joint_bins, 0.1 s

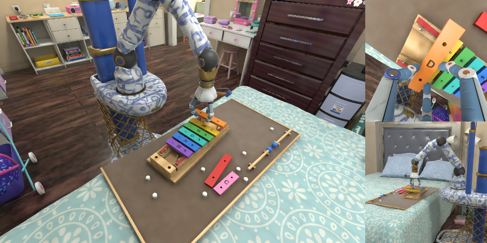R joints -34 28 -23 110 20 44 82, 480 130 118, 1 5 -100, 14 -99 -5, 47, tips 0 -23 149, 29 20 147, -30 20 145. Torso joints 416. Base. Camera 872 -377 597, -56 53 -64, 68 74 1

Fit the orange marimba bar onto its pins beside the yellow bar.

126 129 128 128 128 128 131 57 128 128 128 128 128 128 128 128 128 128 128 128 128
